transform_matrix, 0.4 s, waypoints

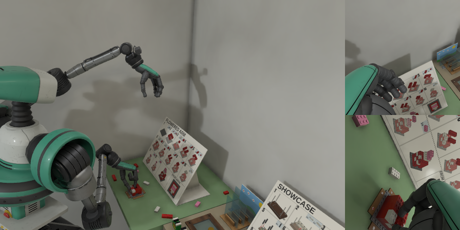R 423 -141 41, -23 -42 -88, 88 -48 0, 4, tips 15 33 124, 16 61 125, 7 44 67, -10 41 59, -22 41 53. L 509 -197 500, -27 -22 -94, -82 57 10, 45, tips 15 -17 124, 21 -77 125, 4 -77 125, -13 -77 122, -28 -80 109. Base. Camera -427 -862 878, 79 47 -38, 52 -85 3
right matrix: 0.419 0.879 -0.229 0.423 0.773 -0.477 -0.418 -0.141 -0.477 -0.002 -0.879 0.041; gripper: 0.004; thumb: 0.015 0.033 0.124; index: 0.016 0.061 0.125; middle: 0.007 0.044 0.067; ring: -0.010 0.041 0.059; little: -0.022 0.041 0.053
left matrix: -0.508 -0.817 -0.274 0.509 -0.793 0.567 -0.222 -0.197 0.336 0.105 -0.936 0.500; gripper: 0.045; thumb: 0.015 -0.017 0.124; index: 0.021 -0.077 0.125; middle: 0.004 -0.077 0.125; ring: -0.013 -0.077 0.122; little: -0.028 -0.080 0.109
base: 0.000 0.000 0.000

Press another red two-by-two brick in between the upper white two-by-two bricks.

right matrix: 0.419 0.879 -0.227 0.424 0.777 -0.477 -0.412 -0.141 -0.470 -0.003 -0.883 0.047; gripper: 0.000; thumb: 0.015 0.038 0.123; index: 0.017 0.057 0.124; ring: -0.010 0.041 0.060; little: -0.021 0.041 0.053
left matrix: -0.507 -0.817 -0.274 0.509 -0.793 0.567 -0.222 -0.197 0.337 0.105 -0.936 0.500; index: 0.021 -0.078 0.125; little: -0.028 -0.079 0.109
